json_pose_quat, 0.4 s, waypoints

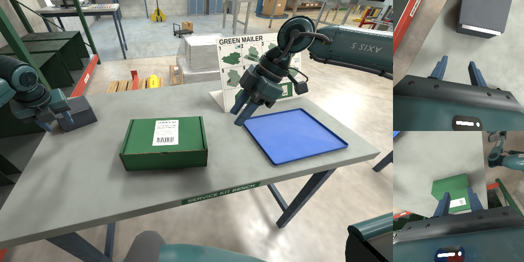R 447 -216 973, 7 41 -91, -98 18 0, 40. L 628 300 901, 36 12 -93, 36 -93 1, 50. Base. Camera 111 -20 1250, 72 -18 -66, -24 -97 0
{"right": {"position": [0.447, -0.216, 0.973], "rotation": [0.163, -0.624, 0.752, 0.138], "gripper": 0.040}, "left": {"position": [0.628, 0.300, 0.901], "rotation": [0.029, -0.965, -0.179, -0.191], "gripper": 0.050}, "base": [0.000, 0.000, 0.000]}

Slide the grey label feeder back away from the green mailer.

{"right": {"position": [0.446, -0.216, 0.973], "rotation": [0.163, -0.624, 0.752, 0.137]}, "left": {"position": [0.568, 0.318, 0.952], "rotation": [0.015, -0.980, -0.158, -0.120]}}
